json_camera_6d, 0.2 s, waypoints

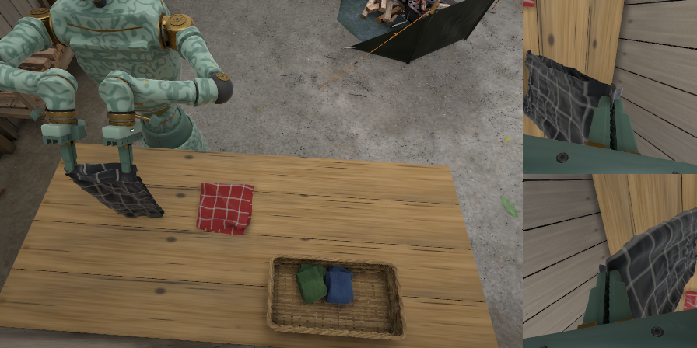R -527 -24 823, -5 94 33, 3 -33 94, 3. L -370 -18 820, -5 94 33, -13 32 -94, 3. Base. Camera 1900, 1 -48 -88
{"right": {"position": [-0.527, -0.024, 0.823], "rotation": [-0.998, -0.055, 0.012, 0.029, -0.326, 0.945], "gripper": 0.003}, "left": {"position": [-0.370, -0.018, 0.820], "rotation": [0.990, 0.087, -0.113, -0.135, 0.322, -0.937], "gripper": 0.003}, "base": [0.000, 0.000, 0.000]}

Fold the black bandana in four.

{"right": {"position": [-0.528, -0.023, 0.823], "rotation": [-0.999, -0.053, 0.013, 0.029, -0.327, 0.945], "gripper": 0.001}, "left": {"position": [-0.371, -0.017, 0.820], "rotation": [0.990, 0.085, -0.113, -0.135, 0.323, -0.937], "gripper": 0.005}, "base": [0.000, 0.000, 0.010]}
